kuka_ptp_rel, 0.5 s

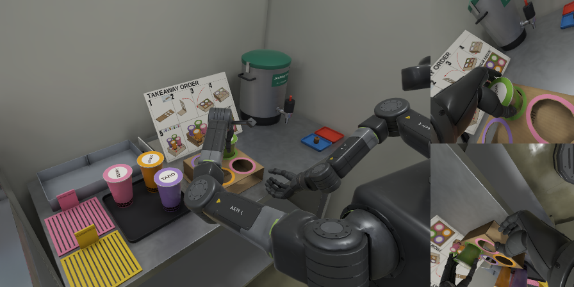R joints 91 21 -117 118 20 -70 -85, 488 -2 73, 92 39 -8, -3 -13 -99, 26, tips 15 27 124, 21 68 125, 4 67 126, -12 68 121, -27 70 109. L joints 72 19 -54 64 57 -58 2, 687 75 123, 12 -10 -99, -84 52 -16, 83, tips 22 -3 125, 21 -109 123, -1 -92 130, -21 -86 123, -32 -103 103. Torso joints 263. Base. Camera -142 514 748, 75 -35 -56, -42 -91 0

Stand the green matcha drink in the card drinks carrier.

R: PTP_REL {A1 0.02, A2 0.00, A3 0.01, A4 -0.10, A5 0.06, A6 0.10, A7 -0.05}
R: GRIP(26.0)
L: PTP_REL {A1 -0.05, A2 -0.11, A3 0.07, A4 -0.46, A5 0.10, A6 0.19, A7 -0.38}
L: GRIP(85.3)
L: SET_thumb({thumb_x 5.2, thumb_y 22.9, thumb_z -0.6})
L: SET_middle({middle_x -0.9, middle_y -10.8, middle_z -0.3})
L: SET_ring({ring_x -2.0, ring_y -16.4, ring_z 1.4})
L: SET_little({little_x -4.7, little_y 0.8, little_z 0.9})
